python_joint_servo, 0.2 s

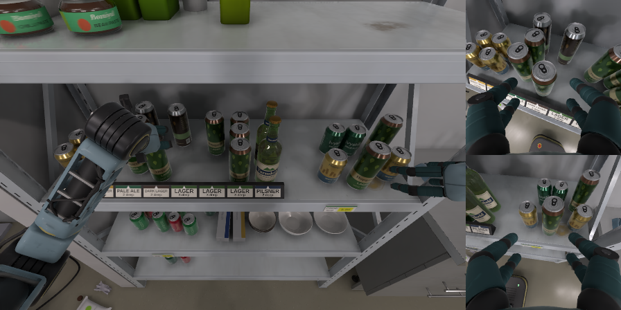R joints -7 35 44 137 60 -99 87, 417 -403 207, 70 9 -71, 14 -99 0, 75, tips 19 -46 131, 19 46 131, -19 46 131, -19 -45 131. L joints 38 29 -29 127 12 -114 141, 523 222 207, 66 24 -71, 34 -94 0, 78, tips 19 47 131, 19 -47 131, -19 -47 131, -19 47 131. Torso joints 934. Base. Head 0 45. Camera 134 -1 557, 71 0 -71, 0 -100 0
right.servo_j([-0.119, 0.612, 0.765, 2.389, 1.039, -1.720, 1.517])
right.gripper.move(0.075)
right.move_thumb(0.019, -0.046, 0.131)
right.move_index(0.019, 0.046, 0.131)
right.move_middle(-0.019, 0.046, 0.131)
right.move_ring(-0.019, -0.045, 0.131)
left.servo_j([0.659, 0.509, -0.506, 2.209, 0.204, -1.986, 2.465])
left.gripper.move(0.078)
left.move_thumb(0.019, 0.047, 0.131)
left.move_index(0.019, -0.047, 0.131)
left.move_middle(-0.019, -0.047, 0.131)
left.move_ring(-0.019, 0.047, 0.131)
torso.move(0.934)
base.move(0.000, 0.000, 0.000)
head.move(-0.001, 0.786)

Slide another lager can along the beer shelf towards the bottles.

right.move_index(0.019, 0.045, 0.131)
left.servo_j([0.656, 0.512, -0.504, 2.186, 0.203, -1.960, 2.460])
head.move(0.001, 0.786)
